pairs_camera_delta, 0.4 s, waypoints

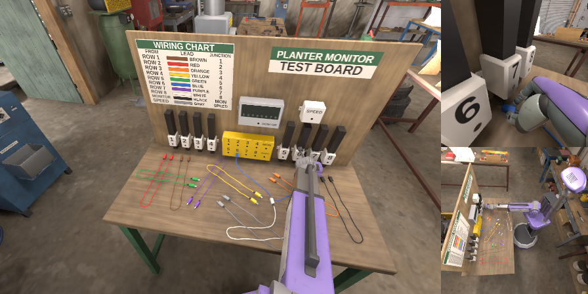R 474 117 1081, -5 27 96, 100 -2 6, 0, tips 15 37 121, 16 61 122, 6 35 84, -8 31 76, -18 31 68. Base. Camera 1692, 0 -74 -67

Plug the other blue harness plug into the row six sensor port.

position x=-25 y=-20 z=-63 rotation rx=+0.9 ry=+6.9 rz=+1.0 grip=+1 thumb thumb_x=+5 thumb_y=+34 thumb_z=-19 index index_x=+7 index_y=-36 index_z=-17 middle middle_x=+0 middle_y=-2 middle_z=-5 ring ring_x=+0 ring_y=-1 ring_z=-5 little little_x=+2 little_y=-1 little_z=-7
